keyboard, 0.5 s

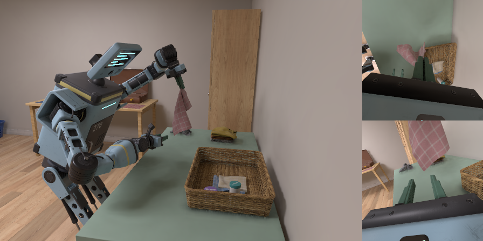R -95 449 1364, 51 7 86, 86 1 -51, 38. L 7 191 1487, 38 92 4, 82 -31 -48, 2. Base. Camera 622, 0 25 97, 100 -1 0

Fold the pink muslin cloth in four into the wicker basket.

R> a1 r7 w5 k2 z3 L> a1 w9 q18 x1
